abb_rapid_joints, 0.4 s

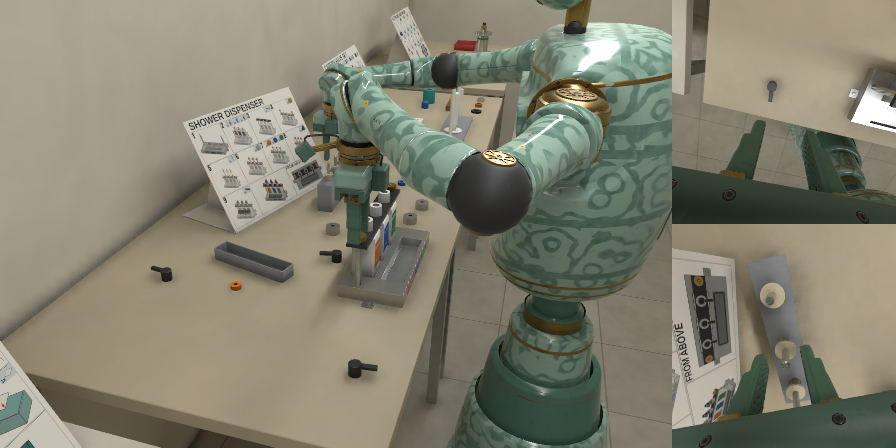R joints 78 36 -76 55 -135 101 76, 597 -341 124, 2 1 -100, -100 0 -2, 34. L joints 99 78 -85 128 136 -118 -89, 350 338 270, 0 0 -100, 1 -100 0, 39. Torso joints 378. Base. Camera 124 1206 730, 26 -86 -45, -96 -29 0
T_ROB_R: MoveAbsJ [77.9,36.0,-75.9,54.6,-134.7,101.2,76.3], vmax, fine, tool0;
T_ROB_R: g_MoveTo 34.1;
T_ROB_L: MoveAbsJ [98.8,77.9,-85.4,128.1,135.6,-118.2,-89.0], vmax, fine, tool0;
T_ROB_L: g_MoveTo 39.1;
Set_torso [377.8];
Set_base [0.0,0.0,0.0];

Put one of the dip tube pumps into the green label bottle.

T_ROB_R: MoveAbsJ [77.2,35.5,-75.7,53.8,-134.6,100.2,76.4], vmax, fine, tool0;
Set_base [-0.1,-0.1,0.0];
